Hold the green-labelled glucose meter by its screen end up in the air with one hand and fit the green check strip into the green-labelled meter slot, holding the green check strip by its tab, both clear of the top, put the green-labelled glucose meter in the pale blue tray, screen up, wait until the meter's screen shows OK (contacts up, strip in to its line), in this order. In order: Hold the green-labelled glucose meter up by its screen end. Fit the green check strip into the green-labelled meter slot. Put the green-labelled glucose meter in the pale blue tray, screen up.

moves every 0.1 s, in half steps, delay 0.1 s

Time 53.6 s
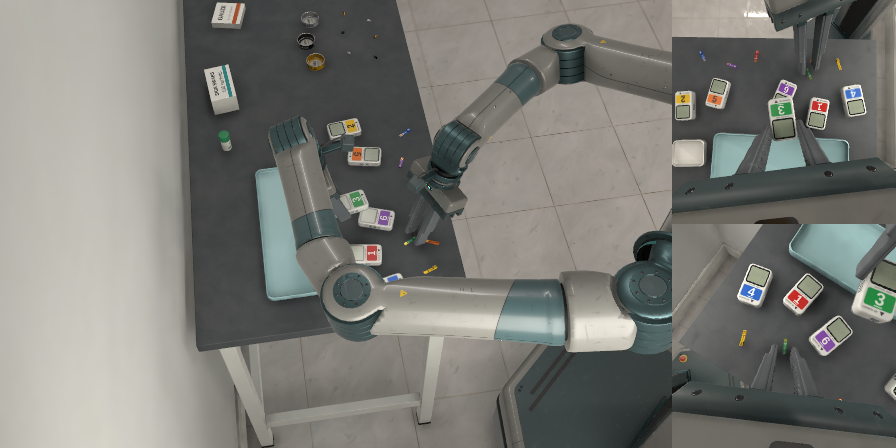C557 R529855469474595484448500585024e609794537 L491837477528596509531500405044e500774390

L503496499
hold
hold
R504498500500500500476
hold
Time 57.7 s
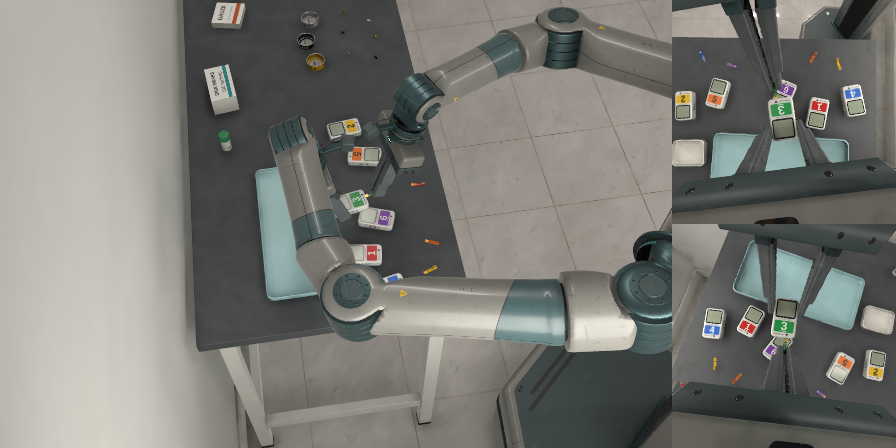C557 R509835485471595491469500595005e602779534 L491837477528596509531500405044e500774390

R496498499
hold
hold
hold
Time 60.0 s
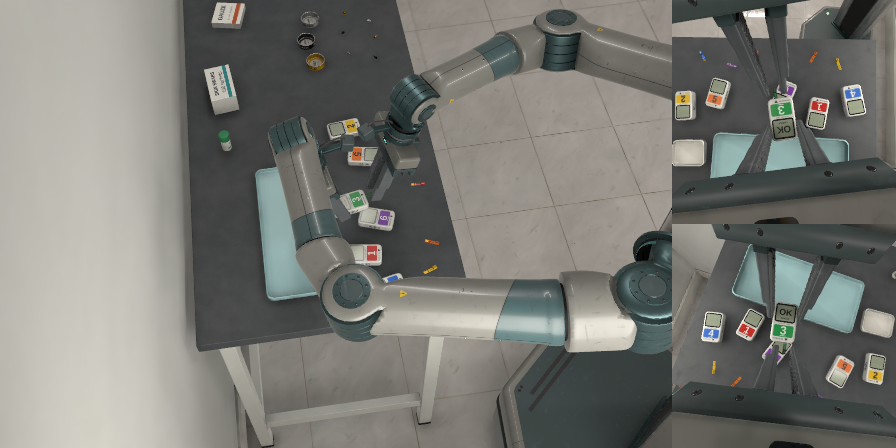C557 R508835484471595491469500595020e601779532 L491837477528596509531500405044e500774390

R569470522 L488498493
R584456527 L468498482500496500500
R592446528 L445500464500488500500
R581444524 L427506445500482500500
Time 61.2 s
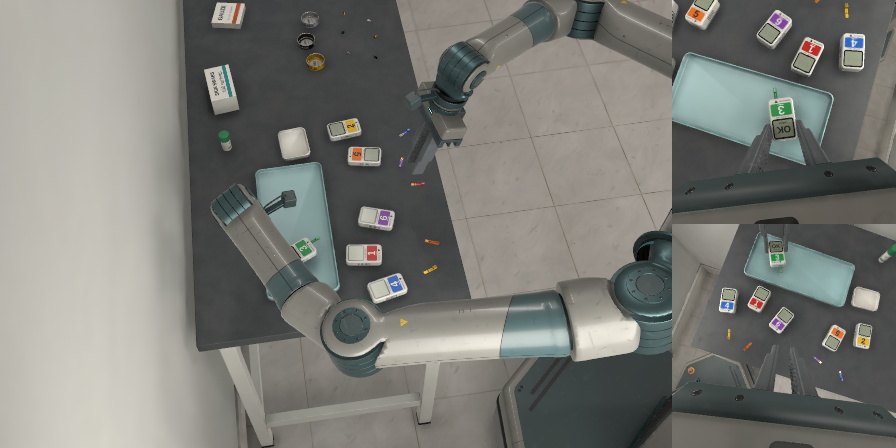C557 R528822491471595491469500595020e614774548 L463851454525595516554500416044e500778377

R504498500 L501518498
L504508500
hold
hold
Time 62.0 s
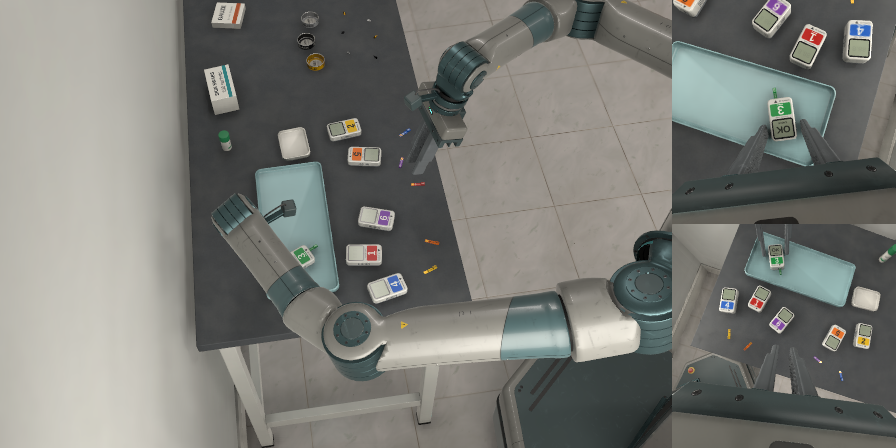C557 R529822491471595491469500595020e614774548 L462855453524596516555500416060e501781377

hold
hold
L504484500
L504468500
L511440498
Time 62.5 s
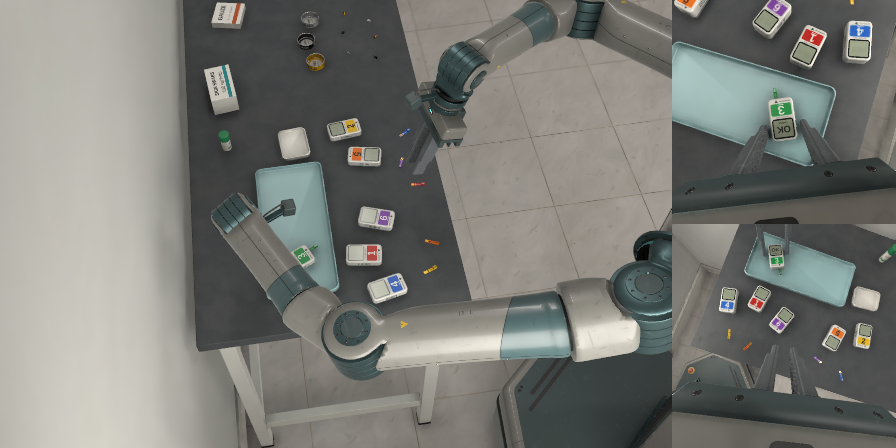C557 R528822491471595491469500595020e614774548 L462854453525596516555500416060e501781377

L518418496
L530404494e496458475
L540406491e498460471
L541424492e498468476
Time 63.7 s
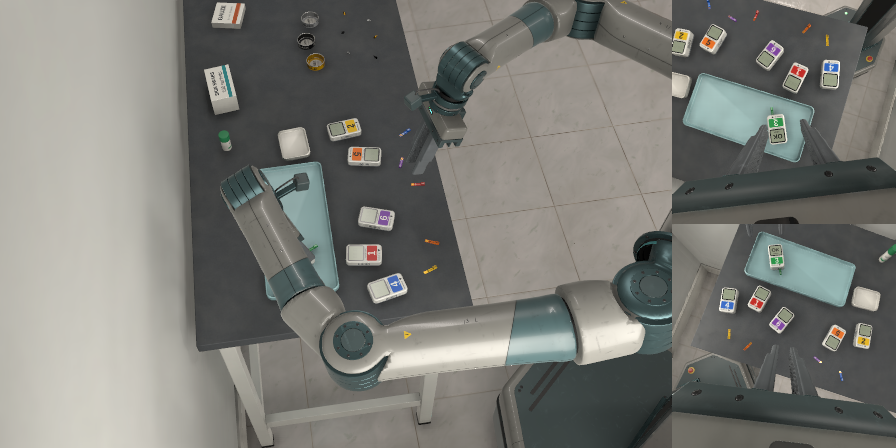C557 R529822491471595491469500595020e614774548 L470833451525596516555500416060e500771369

hold
hold
hold
hold
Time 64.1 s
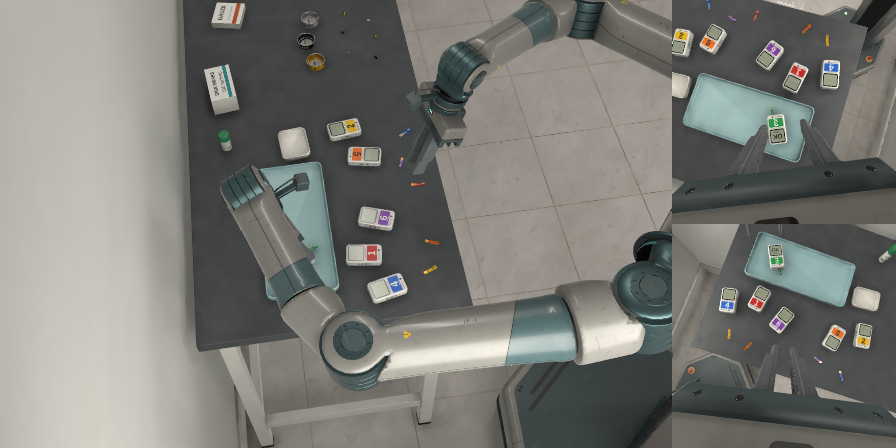C557 R529822491471595491469500595020e614774548 L470833451525596516555500416060e500771369

hold
hold
hold
hold
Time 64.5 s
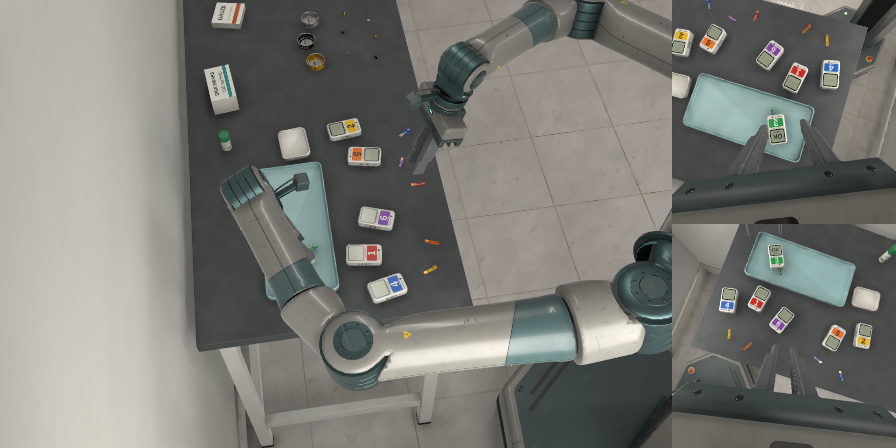C557 R529822491471595491469500595020e614774548 L470833451525596516555500416060e500771369

hold
hold
hold
hold
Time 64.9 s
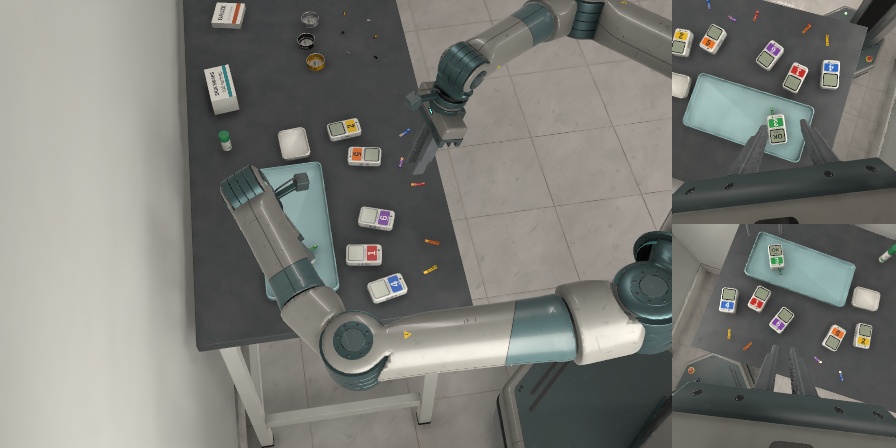C557 R529822491471595491469500595020e614774548 L470833451525596516555500416060e500771369

done
